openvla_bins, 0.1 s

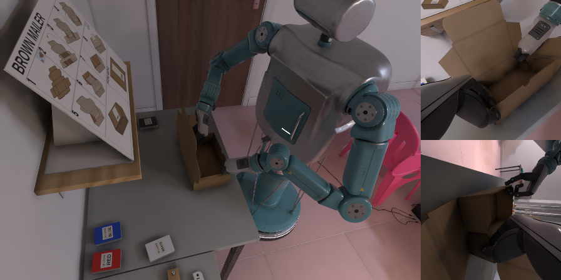R -94 5 1033, -72 60 34, 37 75 -55, 0, tips 20 38 125, 17 50 124, 7 45 63. L 67 119 941, -23 40 89, 97 -1 25, 4, tips 14 -33 124, 17 -60 124, 6 -44 67. Base. Camera 822, 9 -67 -73

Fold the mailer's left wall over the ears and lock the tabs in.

128 128 128 128 128 128 0 128 128 128 128 128 128 128 128 128 128 128 128 129 127 124 12 128 128 128 128 126 129 129 127 129 128 128 128
